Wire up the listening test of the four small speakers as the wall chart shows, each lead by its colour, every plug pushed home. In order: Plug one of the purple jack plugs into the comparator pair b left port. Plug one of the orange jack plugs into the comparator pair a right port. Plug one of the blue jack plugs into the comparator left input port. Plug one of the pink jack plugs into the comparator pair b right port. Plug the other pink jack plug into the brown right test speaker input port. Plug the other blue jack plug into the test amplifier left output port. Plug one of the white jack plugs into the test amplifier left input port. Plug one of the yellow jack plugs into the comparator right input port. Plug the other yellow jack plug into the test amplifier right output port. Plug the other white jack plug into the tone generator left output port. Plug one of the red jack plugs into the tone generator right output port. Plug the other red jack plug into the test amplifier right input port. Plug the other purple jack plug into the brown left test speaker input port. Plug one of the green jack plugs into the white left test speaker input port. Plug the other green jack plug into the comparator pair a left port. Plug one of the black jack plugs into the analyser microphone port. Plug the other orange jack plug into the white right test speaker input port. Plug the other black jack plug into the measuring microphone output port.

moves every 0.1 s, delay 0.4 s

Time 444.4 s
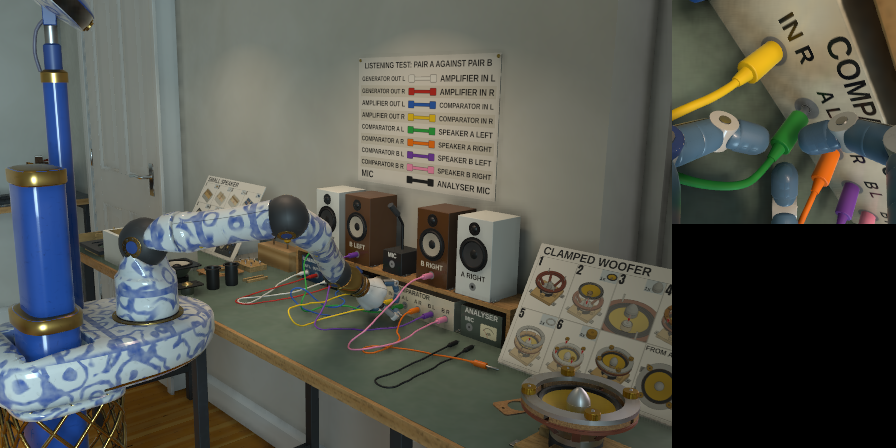C511 R542652712565554554576458451021t500482632i516509633m484510632e474571618

Rt500499500i496497500m504497500
R500500500t500499500i499499499m501500500
Rt500503498i495497496m505497496
hold
R501499501t500504498
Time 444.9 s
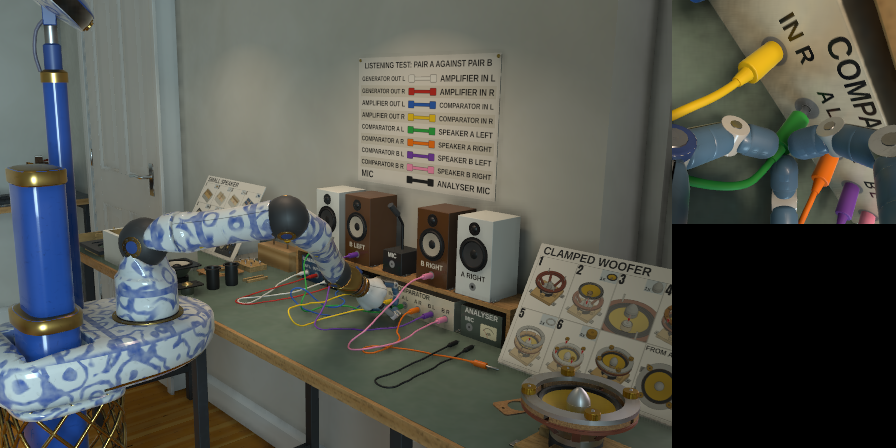C511 R542652712565554554576458451009t500487633i510506633m489507633e474571618

R503499502
R505499504m504498498
R507499505
R509499506
R510500508
R509501508
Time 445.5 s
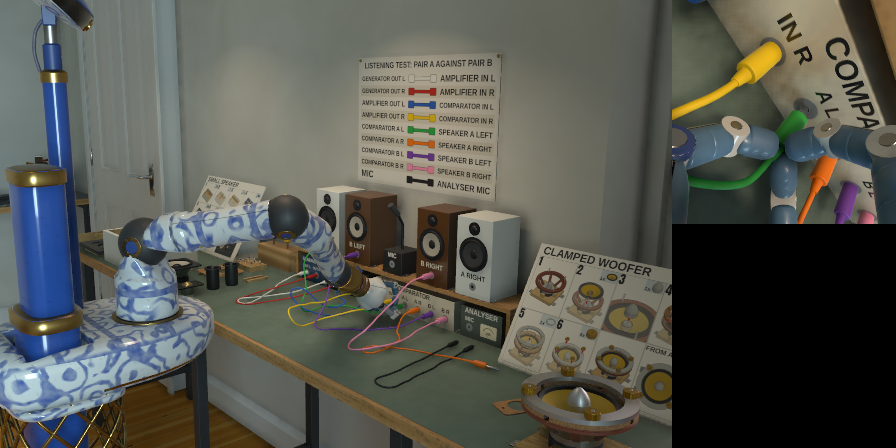C511 R542652712564554554576458451006t500487632i508505632m490505632e474570618

R508500506
R507500505
R507500505
hold
hold
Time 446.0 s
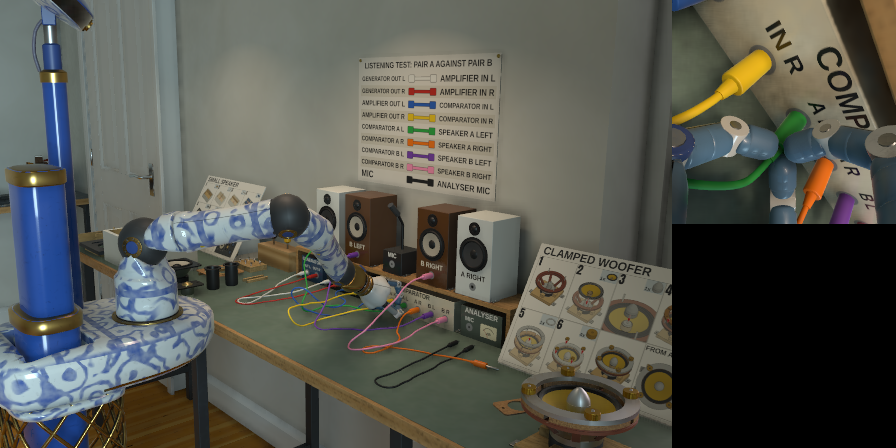C511 R545652714564554554576458451006t500487632i508505631m489505631e475571621

R504500503
R502500502t500503499i498499499m504499499
R501500501t500501500i499500500m501500500
Rt500499500i501500500m499500500
Rt500498500i501501500
Rt500497500i502501500m498501500
Rt500497500i503502500m497502500
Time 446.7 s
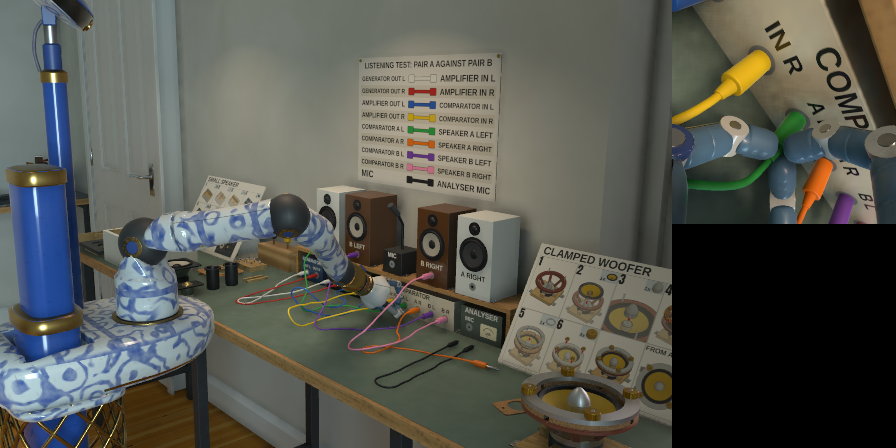C511 R545652714564554554576458451006t500487632i507505631m489505631e475570621

Rt500496500i504502500m495503501
Rt500498500
Ri505503501m497502501
Rt500499501i505502501m499502501
Rt500498501i504502501
R499500499
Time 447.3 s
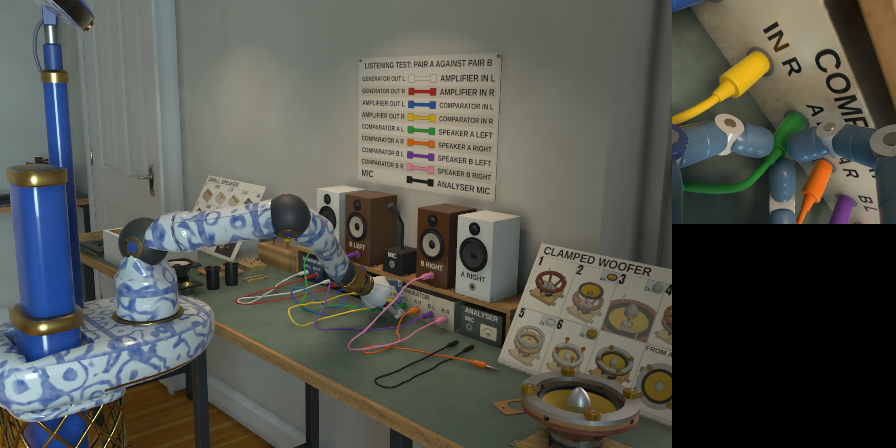C511 R545652714565554554576458451013t500483631i510506631m486506631e475571621

R498500498t500496501i503502501m498502501
R497497498t500491500i507504500m493504500
R496494497t500487502i512507501m488507501
R494492495t500486505i515509507m485509507
R492490493t500481513i514508512m486508512
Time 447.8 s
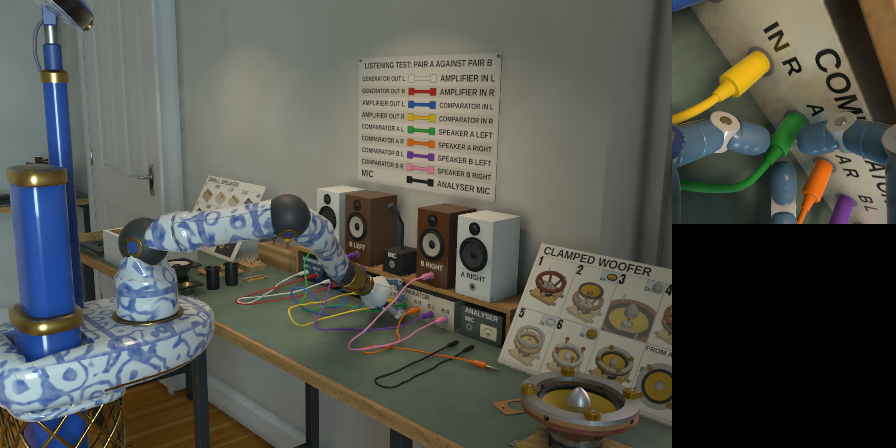C511 R545652714565554554576458451021t500481632i516509632m484509632e475571621

R491488492t500484511i511507511m489507511e495490489
R491489493t500490507e495491489
R493491494t500499501
R495494496t500501501
R497497498t500503500
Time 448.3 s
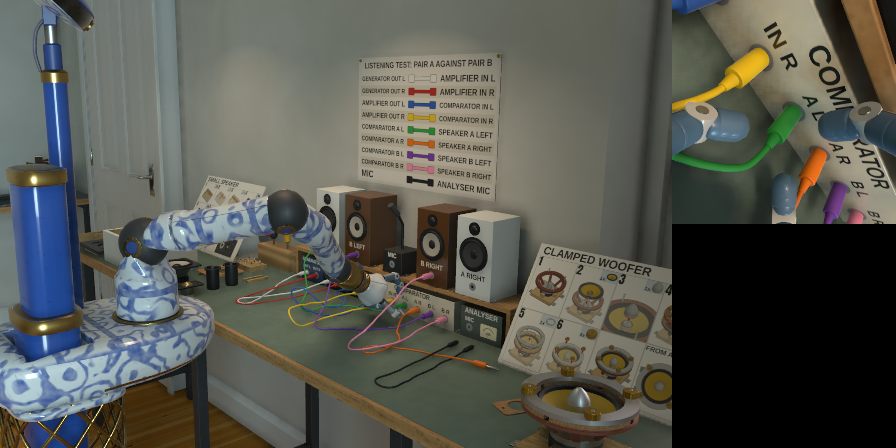C511 R542649712565554554576458451055t500464638i531518639m469518639e473567618

R499499499t500501500
hold
R500499499
R497496498
R493493495
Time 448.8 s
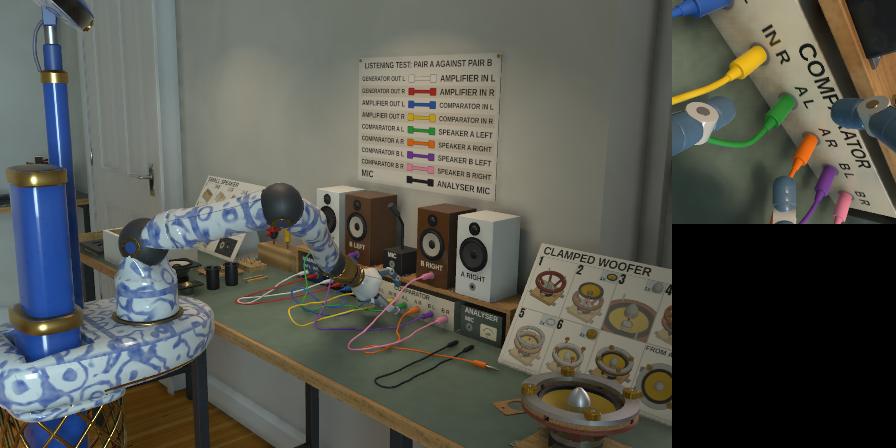C511 R539644709565554554576458451071t500456646i537522645m463522645e472563614

R490489491
R487485489
R485484488
R485484489
R489487491
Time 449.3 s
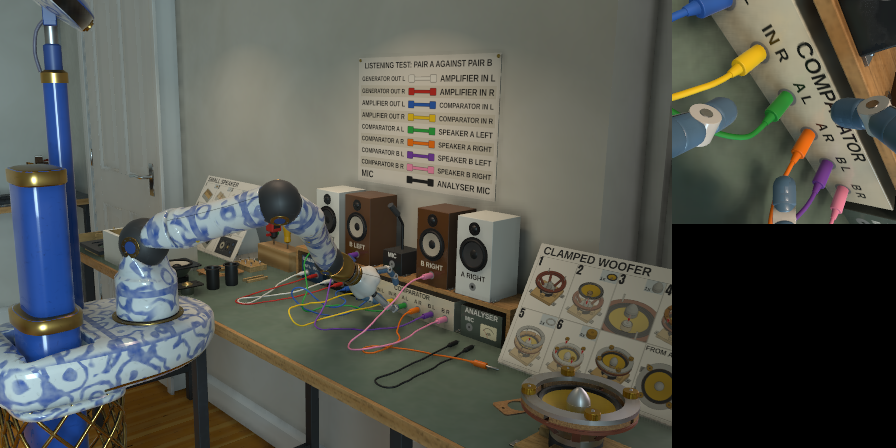C511 R537642707565554554576458451070t500457646i537522645m463522645e471562613

R492491493
hold
R499499499
hold
hold
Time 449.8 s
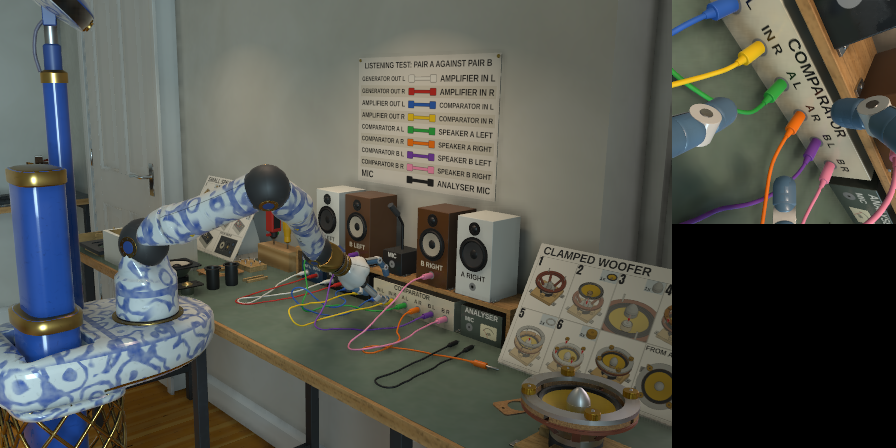C511 R530634702565554554576458451070t500457646i537522645m463522645e465553607

R499498497500500501500t500503497i497498497m502498497
R498497493t500507492i493495490m507495490
R495496487499500501500t500511489i490494488m510494488
R494495480498499502500t500511490i491494491m510494491
R492493473498499503500t500509494i491495496m509495496
R489492467497499504500i491495498m509495498
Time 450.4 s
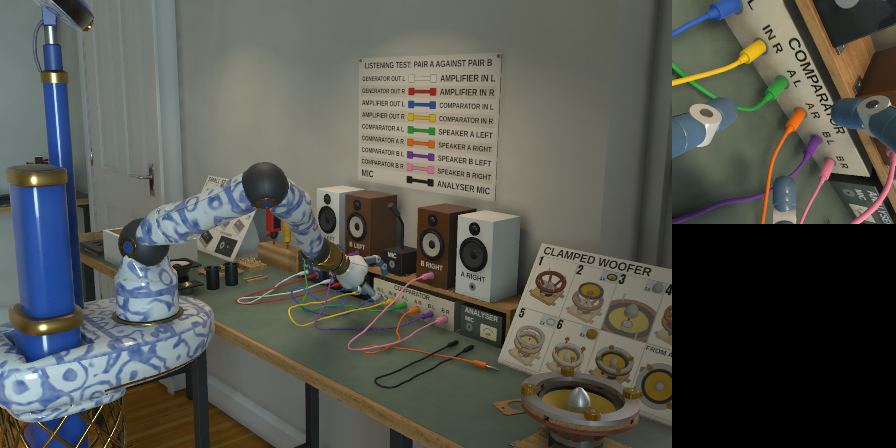C511 R529634701564554554576458451069t500457645i536521645m464521645e464551606

R489492462496498504500i490495499m507496499
R492492458496498505500t500502499i495497499
R498494456496498505500t500505499i496498500m504498500
R504495457496498505500t500507500m503498500
R512496458496498505500t500505500
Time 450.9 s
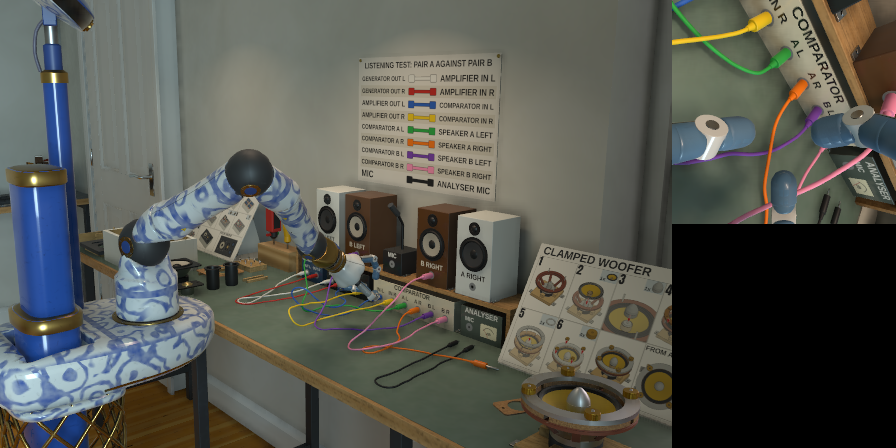C511 R525631688561559553579460453037t500472633i523513633m477513633e456543599

R519497461496498505500t500504500
R527500466496499505500t500500499i498499499m502499499
R534503471496499504500t500505497i492495495m508496495
R538505477495498504500t500501500i499499500m501500500
R540507482495498504500t500505498i495497497m505497497
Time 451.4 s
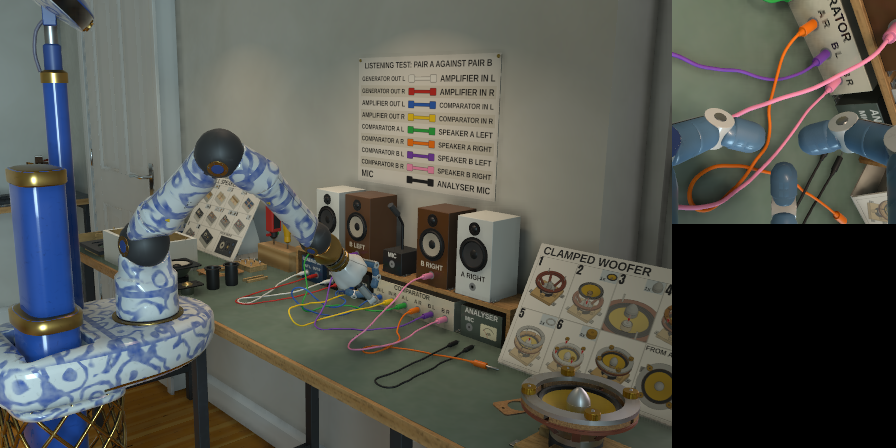C511 R525628665554567550584463459023t500479633i516509632m484509632e443533593

R542510489495499504500t500500502i504502503m496502503
R541513495496499504500
R537514499496499503500
R532513501497500502500
R525511503497500501500
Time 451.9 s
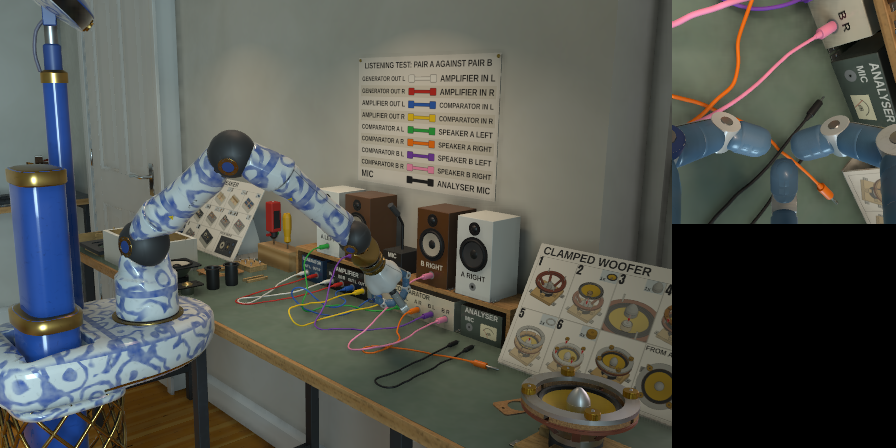C511 R543630650546575547588468465015t500482631i512507631m488507631e450536600

R519509503498500501500
R512507503
R506505503
hold
R501500500
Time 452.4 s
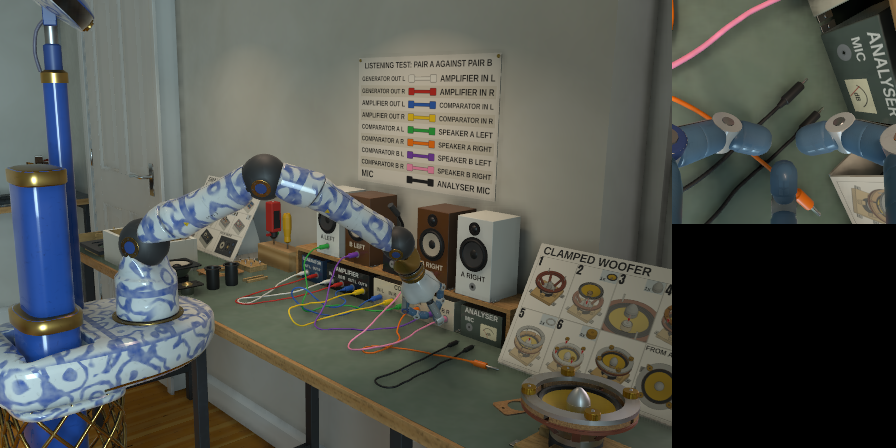C511 R561637649540581543591471469019t500482633i515509633m485509633e464549611

hold
R500500500
hold
hold
R502502502500501500500
R505505505500502500500
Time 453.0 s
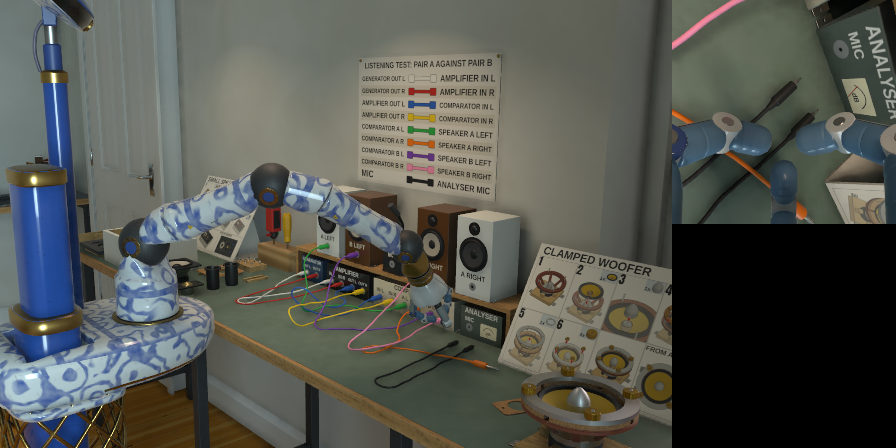C511 R565639650540581542591471469019t500482633i515509633m484509633e467553613

R509510509500503500500
R512514512500505500500
R516516514499506500500
R516518514499506499500
R513517512500505499500
R510514509500504499500
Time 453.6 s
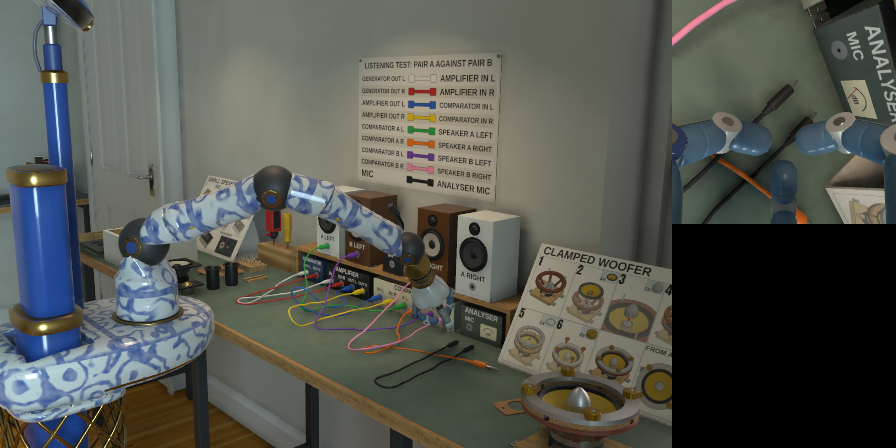C511 R567642652541581541590472467019t500482633i515509633m484509633e469555616

R506510505
R503506503
hold
hold
hold
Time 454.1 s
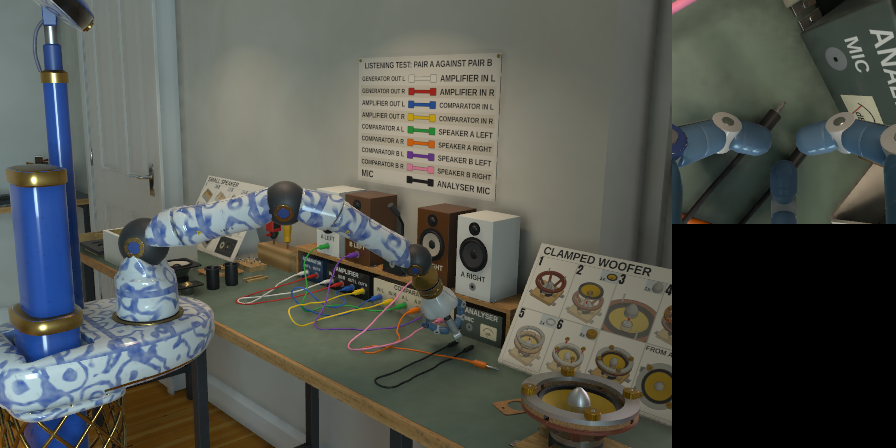C511 R575651658545582537586471459019t500482633i515509633m484509633e474565624

hold
R500503500
R500505500
R500508499500499501500
R499509499
R500508500500499500500
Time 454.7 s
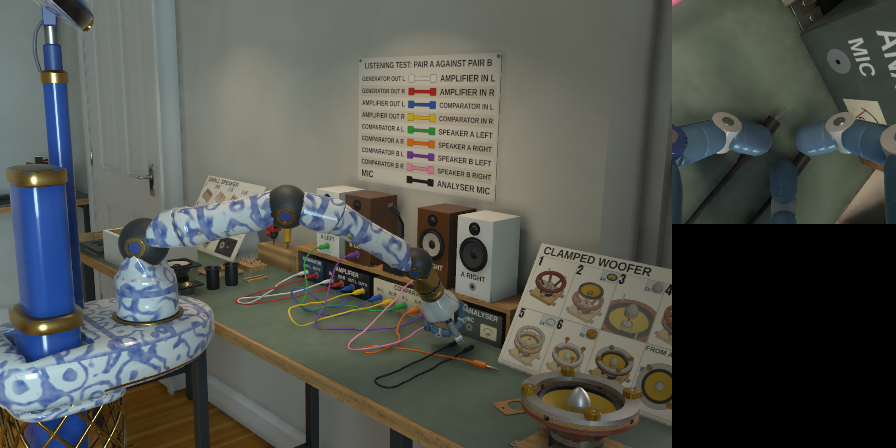C511 R575652659545581536586471458019t500482633i515509633m484509633e474566625

R500506500500497500500
R500504500500493500500
R500501500500489500500
R500501500500489500500
R500502500501492500500
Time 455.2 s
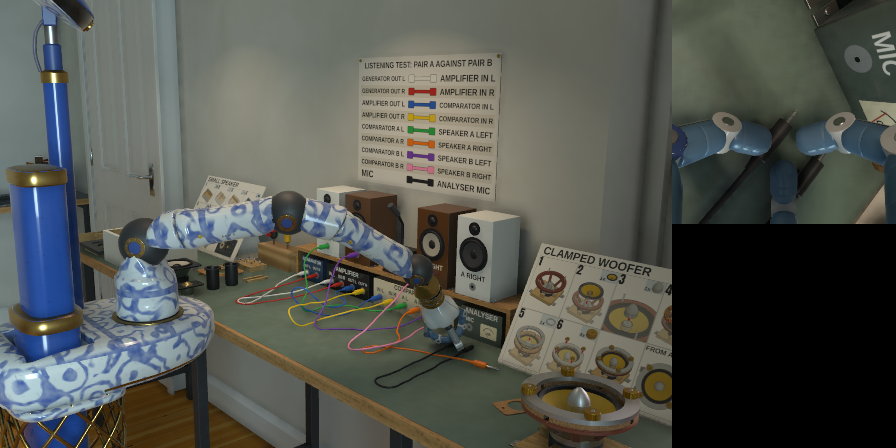C511 R575657659544582537587471460019t500482633i515509633m484509633e475569625

R500504500501496500500
R500503500
R500503500
R500503501500500500500
hold
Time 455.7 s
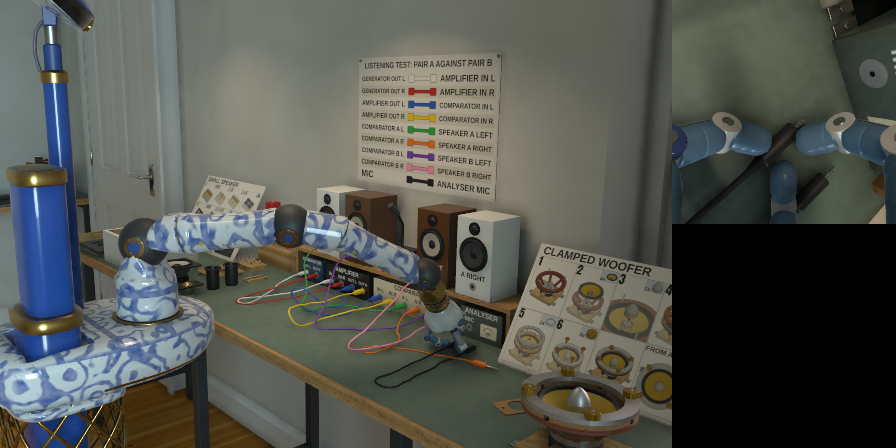C511 R575658659537582544592472474019t500482633i515509633m485509633e476576623

hold
R500502500t500499500
R500501500501499499500t500503500i497499500m501499501
Rt500505500i495498500m503497500
Rm504497500
Rt500504500i495497500m504497500
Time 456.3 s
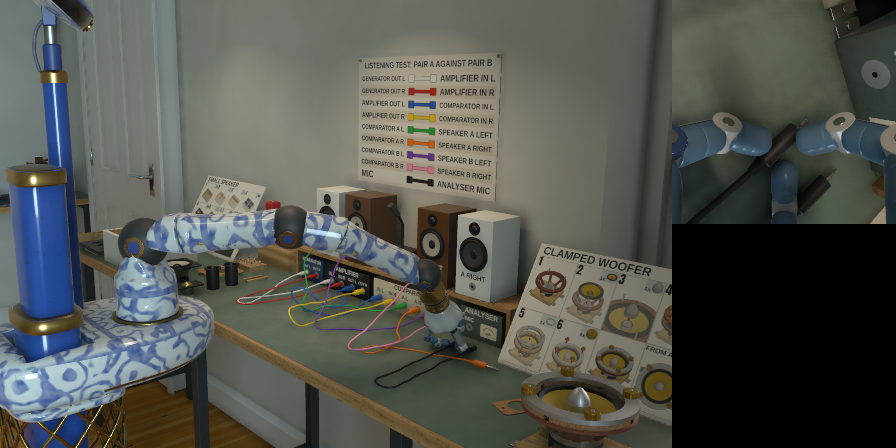C511 R575658659537582544592471475019t500483632i515509633m485509632e476577623

Rt500499500i496497500m499500500
Rt500500499i499499499m501499499
Rt500502498i497498497m504497497
Rt500504497i496497496m505496496
Rt500504498
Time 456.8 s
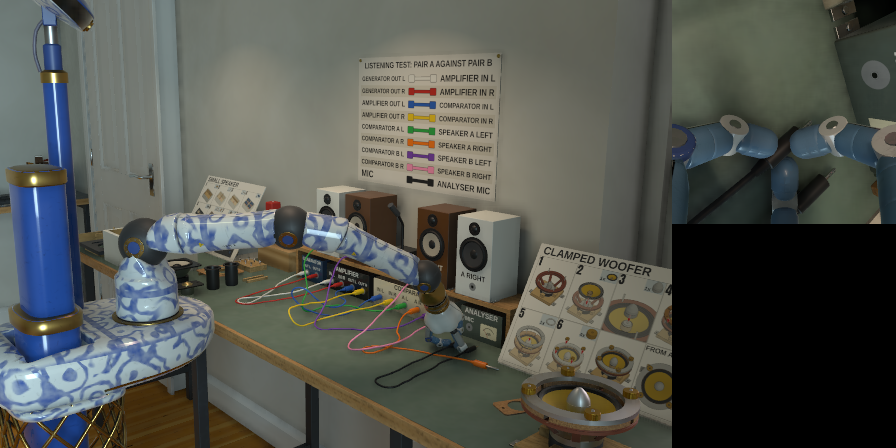C511 R575658659538581545592471476011t500487633i511507633m488508633e476577623

Ri498499499
Ri500500501
hold
hold
R500498501
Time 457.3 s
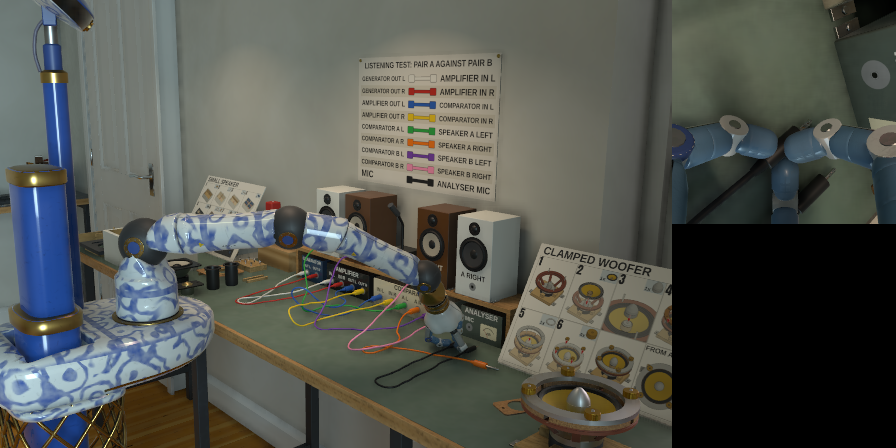C511 R575658659538581545592471475008t500486632i508504630m488508633e476577622

R500494501
R500488501501501500500i501501502m504495497
R499484502501502499500t500503498m503495497
R499484504502504497500
R499488506504505497500
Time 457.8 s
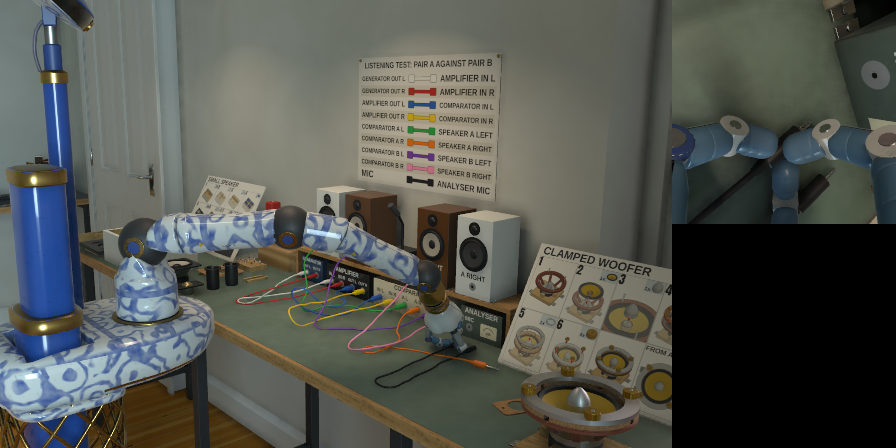C511 R575658659538581545592471475008t500487632i508504630m488508633e476577623

R500492507504505496500
R502496509504505496500
R503501511504505496500
R505505511503504496500
R506509509502503497500
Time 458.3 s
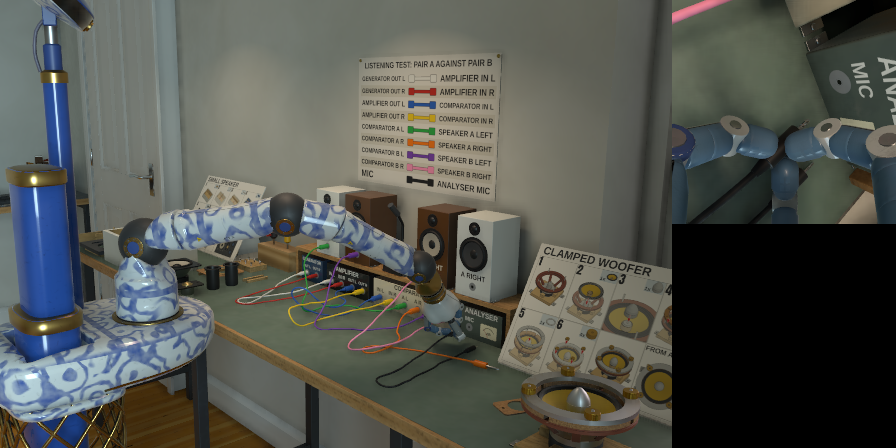C511 R575651661543578546590469469009t500487632i508505632m488508633e474569621

R506510508502502498500
R505507506
R504503504
hold
hold
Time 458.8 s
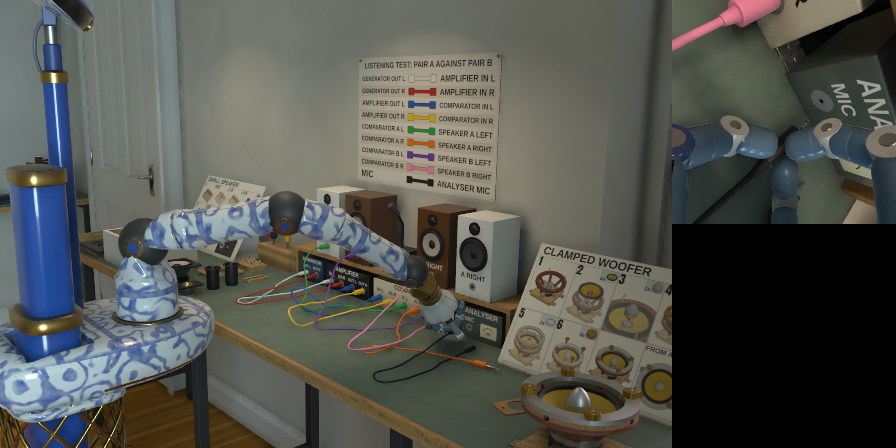C511 R577652666552572546585465460009t500487632i508505632m488508633e474569620

hold
R501498501
R503497502
R503497502
R503497501
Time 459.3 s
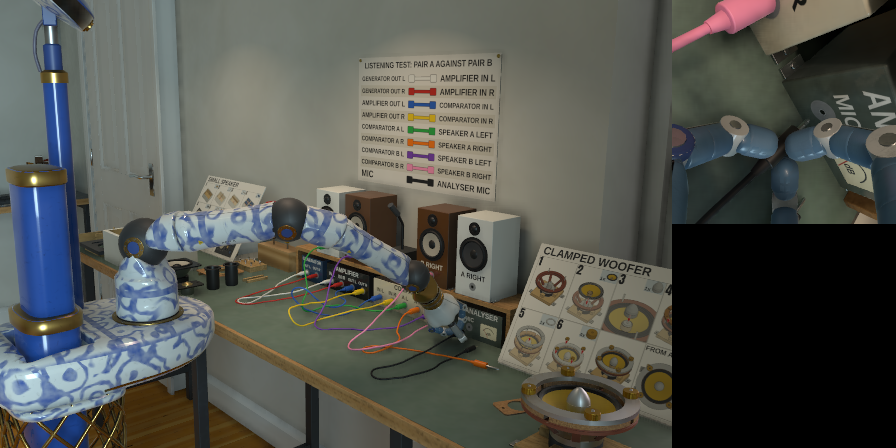C511 R579654668552571546584465459009t500487632i508505632m488508633e475573622

R502498500500500499500
hold
hold
hold
R500500501
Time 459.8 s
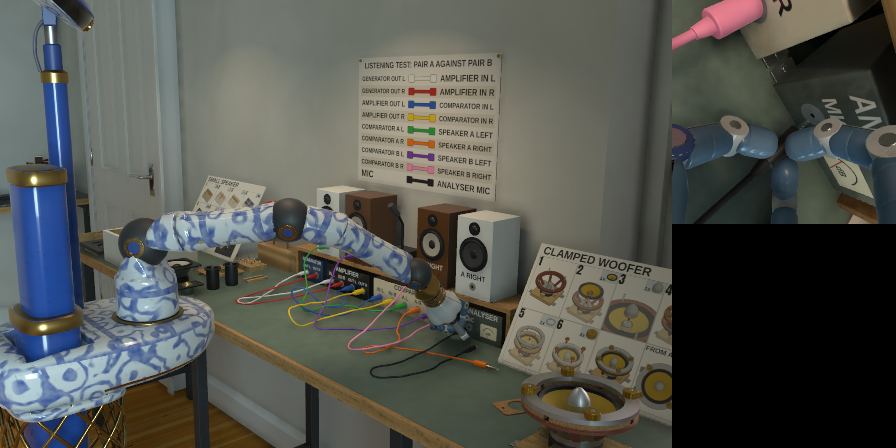C511 R580653669553571547584464459009t500487632i508505632m488508633e476573623

R501500502501500500500
R502500503
R503500503501500499500
R503500503
R503500502
hold
R500500500
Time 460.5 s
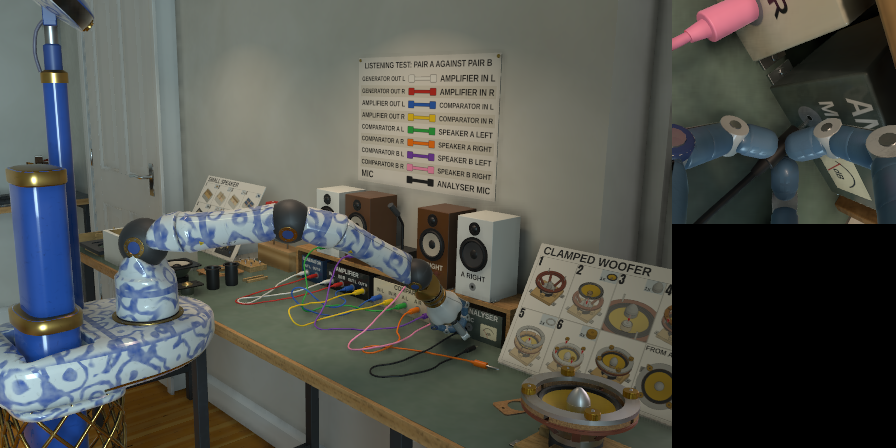C511 R581653670553570547584464459009t500487632i508505632m488508633e476574623

Rt500504497m505496496
hold
hold
hold
hold
R499499500502501498500t500503498m504497497
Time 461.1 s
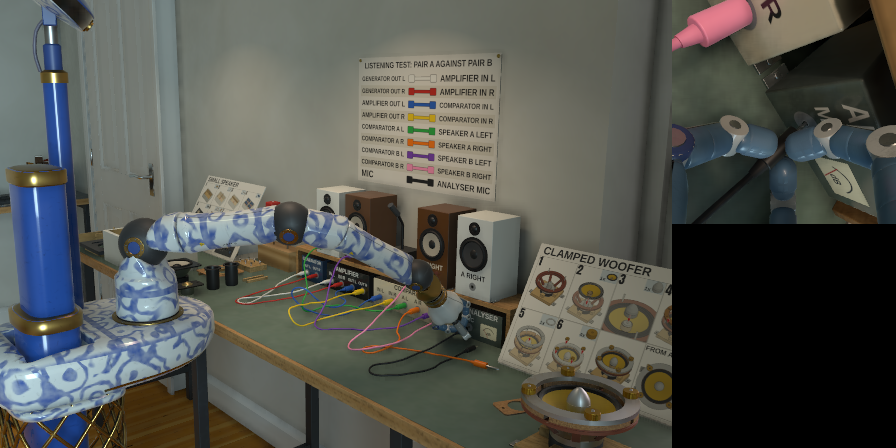C511 R582653670554570548584464459009t500486632i508505632m487507633e476575624

R499499500504503496500t500505497i498499499m507495495
R499499500504503496500t500507495i496498497m509494493
R500499501504502496500t500505497i497498497m506496496
Rm507495495
R501499501t500506496i498498498m508494494
R502500502t500507495i498498498m509493493
R503500503t500508495i497498498m510492492
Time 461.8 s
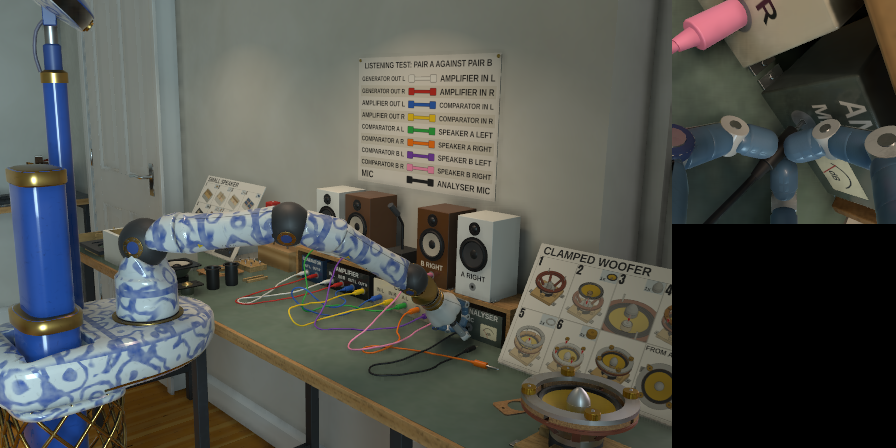C511 R582652670559565549580462454008t500487632i507504631m488507633e475575620

R504500504t500508494i496498498m511491491
R505500505t500509494m512491490
R504500504
Rt500510493i497499500
hold
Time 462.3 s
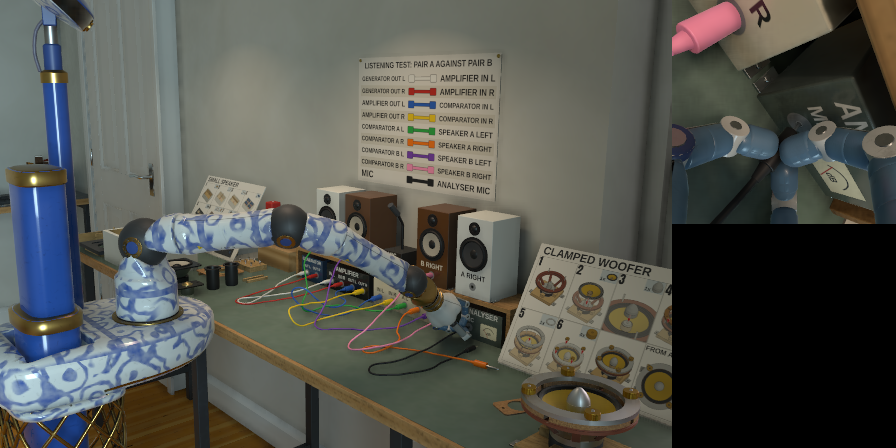C511 R582652671560563549580461453006t500487632i505503629m488507632e475576618

hold
R501500501t500505496i499500500m507495495
R500500500t500500499i500499500m501500500
R498501499502500498500t500499500i501500500m499500500
R497501498503500496500t500498500i502501500m498501500
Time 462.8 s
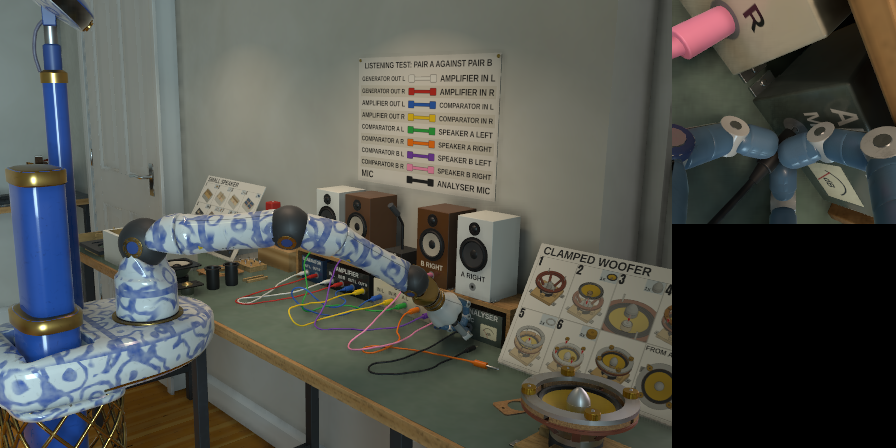C511 R583652671560563550580461453006t500487632i505502628m487507632e476577620

R495502496505499494500t500497500i503502500m497501500
R494502495507499492500t500497500
R495501495506500492500m498501500
R497500496504500494500i501501500m499500500
Ri505503502m501500500
Ri506504503
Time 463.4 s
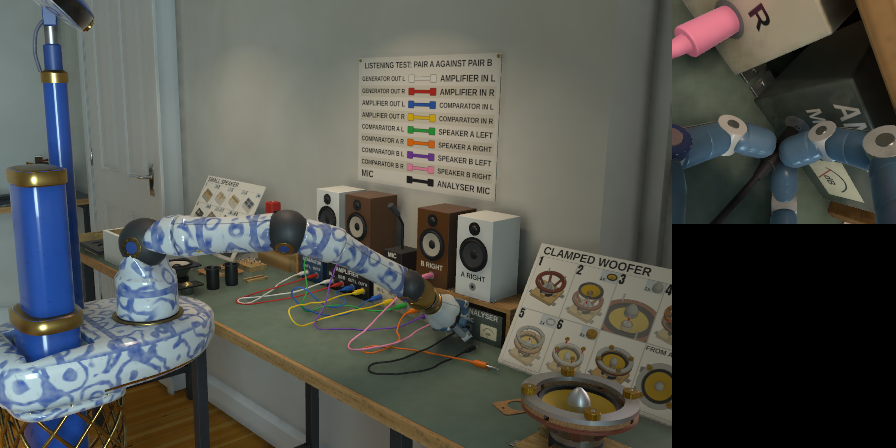C511 R582653671563558552578459452010t500485632i506503628m486508633e474579613

R500500500501500499500i506503504
Rt500503501i500500503m503499500
Rt500505501i498499502m505498500
Rt500505500i496498501m505497500
Rt500505500i496498500m505497500
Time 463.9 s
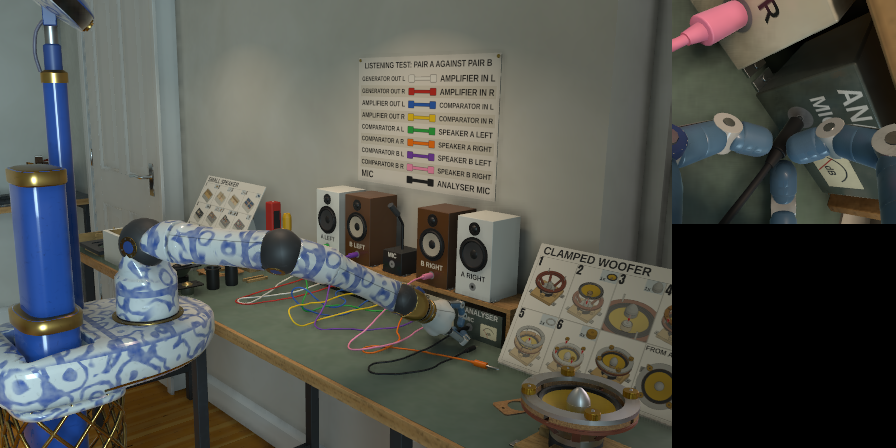C511 R581653669567549555574456449015t500483632i511506630m485508633e472586604

Rt500500499i495498500m500499500
Ri495497499
Rt500499499i498499500
Rt500505497i496498496m507496495
Rt500505498i497498497
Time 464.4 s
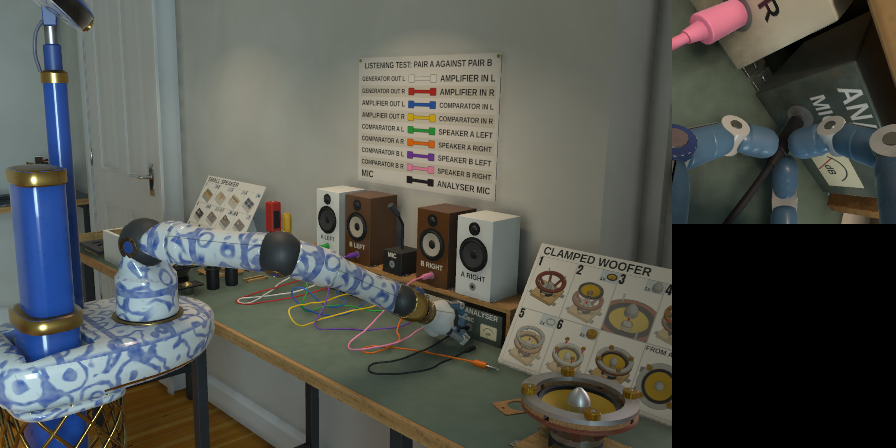C511 R581653669568548556574456449009t500487633i510506633m489507633e472587603

Ri496498496
R501499501t500505498m507496496
R502498502t500506497i495497496m508495495
R504498504
R506499505t500507496i494497497m509494494
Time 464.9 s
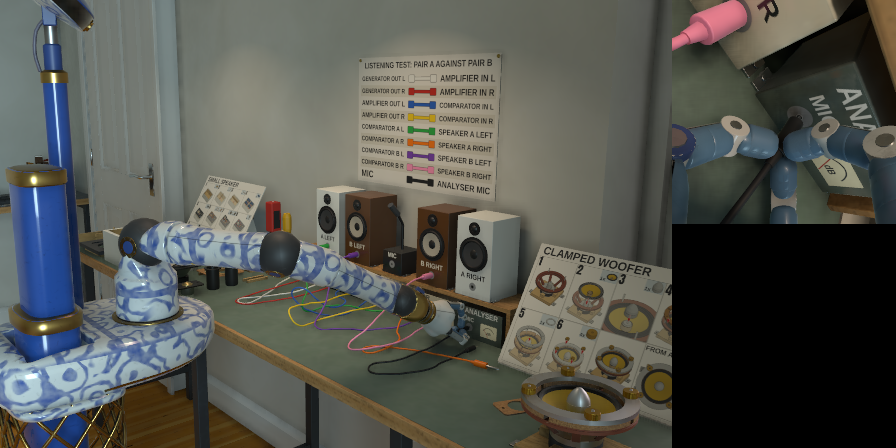C511 R581653669568548556574456449007t500487632i507504632m489507633e472587603

R507500506m510494493
R507500506t500508495i494497497m511494493
R506501507t500509494m512494492
Rt500510493m513494491
hold
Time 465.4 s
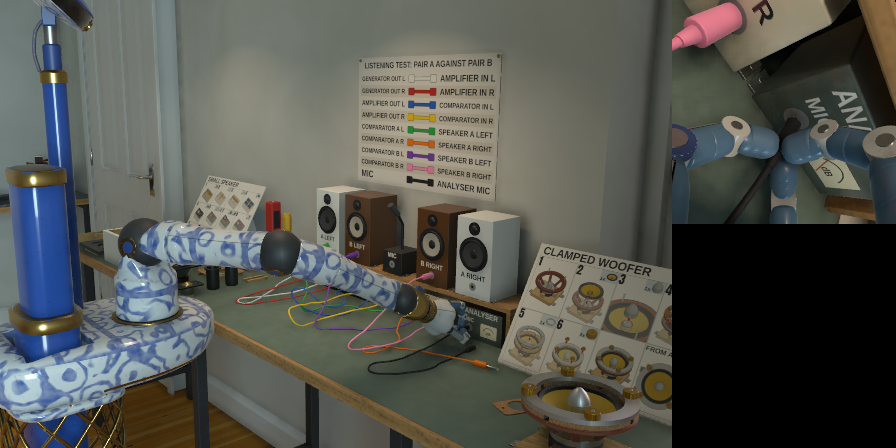C511 R581652669568548556574456449006t500487633i506504631m488506633e472587604

Rt500511492i494497497m515493490
Rt500512492i493496497
Rt500512491i493496496m516492489
R502500503
R501501502t500510493i494497497m513494491
R501501501t500504498i498499499m505498498
R500500501t500499500i501500500m499500500
R500500501t500498500
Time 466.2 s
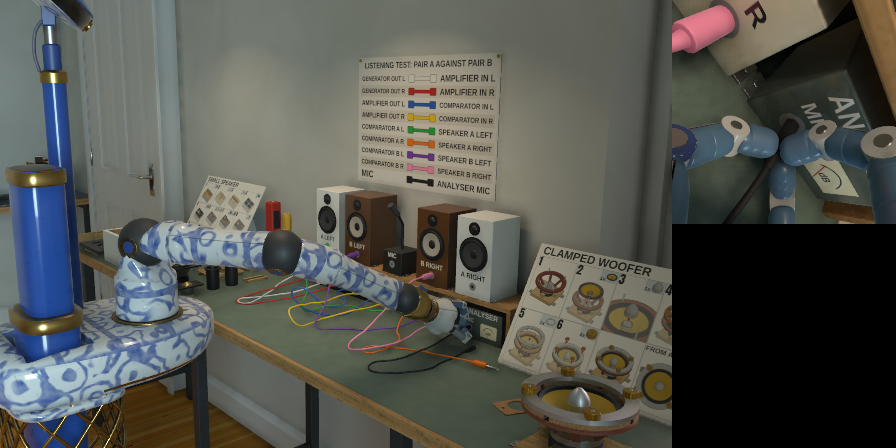C511 R583652670568548556574456449006t500487633i506503630m488506633e473587606

R499500500t500497500i502501500m498501500
R497498499t500497500i503502500m498501500
R496495497t500496500i504503500m496502500
R497496497i503502500
Ri505503501m499501500
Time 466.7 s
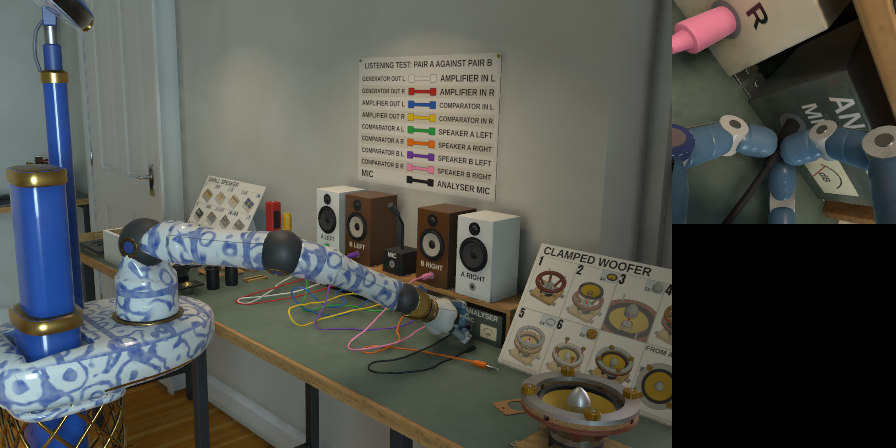C511 R582652670568548556574456449008t500486633i506503630m487506633e473587605

Rt500500499i505503502
hold
hold
R499498499i502501501m501501500
R498496498
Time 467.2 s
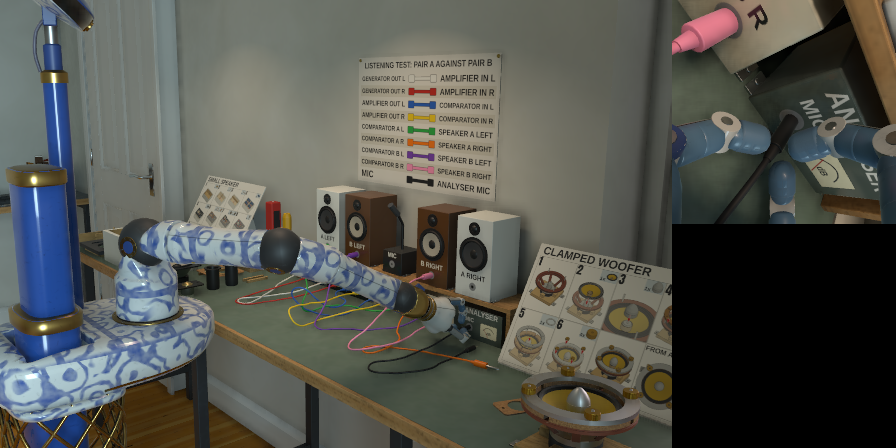C511 R581651669568548556574456449017t500482633i511506630m483508633e472585603

R495493496
R492491494
R490491493
R491492492
R492495493
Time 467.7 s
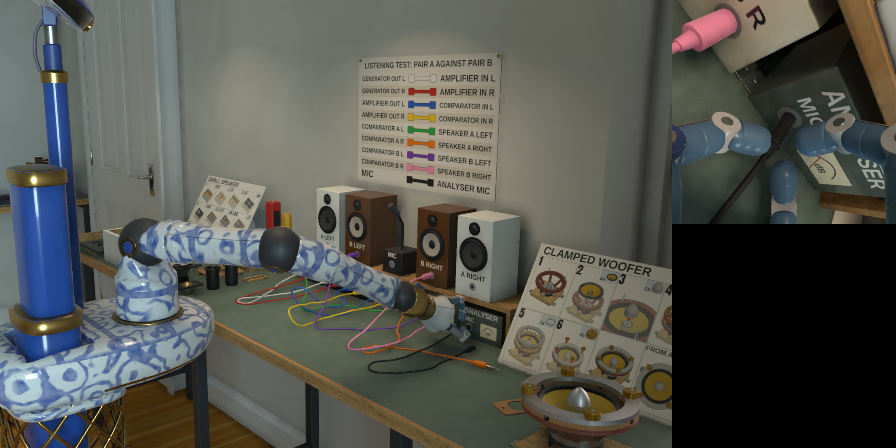C511 R580650669568548556574456449019t500482632i515509632m485509633e471585602

R494497495
hold
R499500500
hold
hold
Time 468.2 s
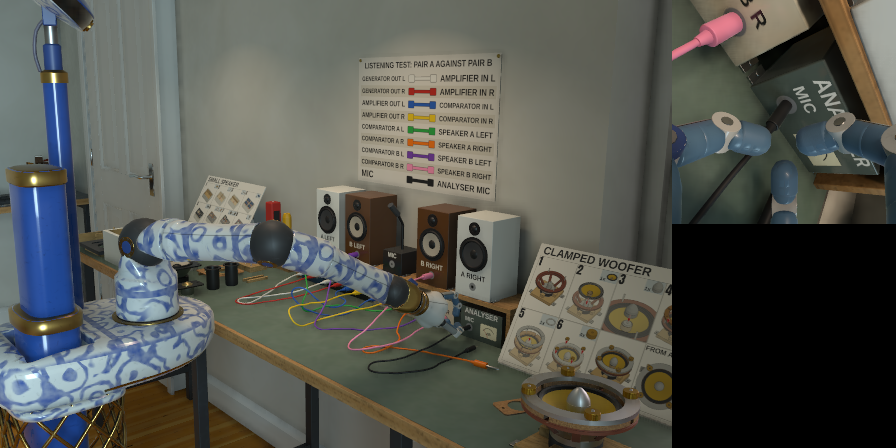C511 R576646665568548556573456449019t500482632i515509632m485509633e468580596

B500499500
B500493500
B500482500
B500471500
B500465500
B500465500
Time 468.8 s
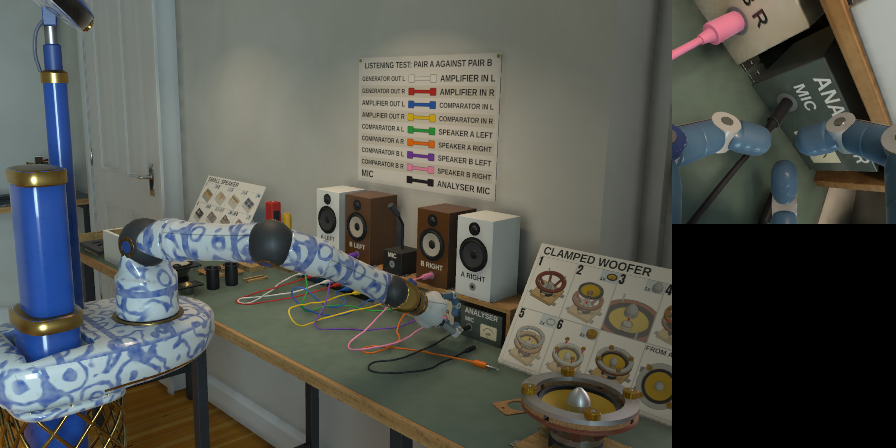C511 R575646664568548556574456449019t500482632i515509632m485509633e468580595

B499470500
B499480500
hold
hold
hold
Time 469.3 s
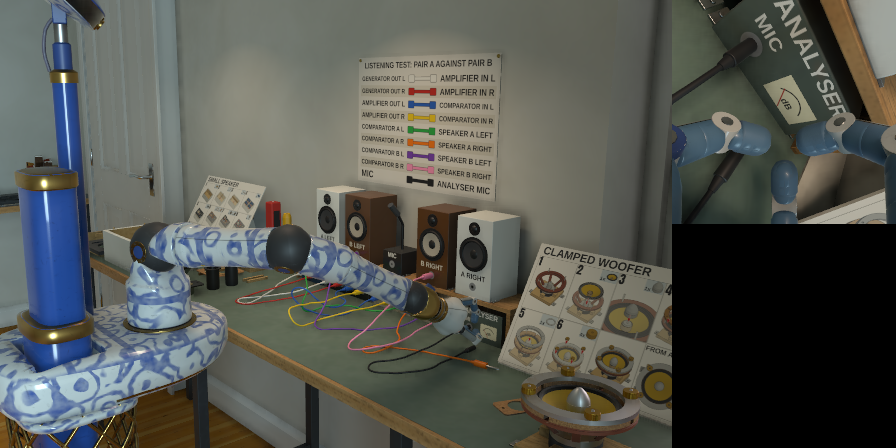C511 R586646651568548556574456449019t500482632i515509632m485509633e478580584

hold
hold
hold
R500499500500501500500t500498501i502501501m498501500
R499498499500503501500
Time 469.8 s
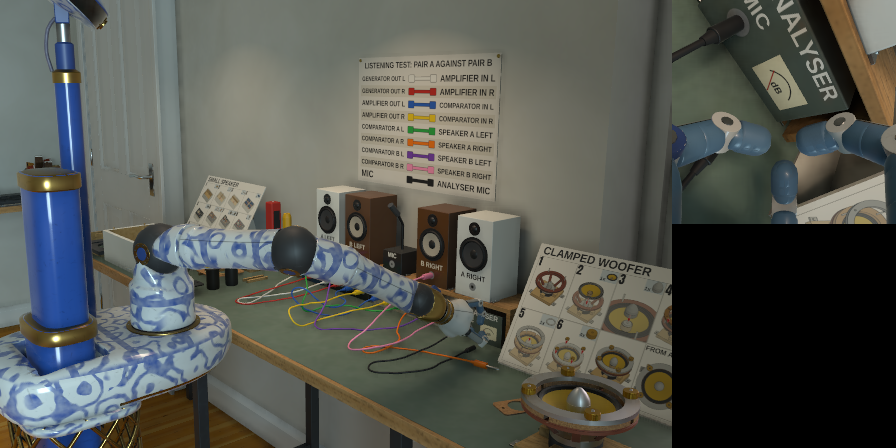C511 R588646649568548556574456449019t500482632i515509632m485509633e481580580

R498498499499505501500t500499500i502501500
R498498499499507502500
R498497499499509503500
R496498498498512503500
R495497496497515504500
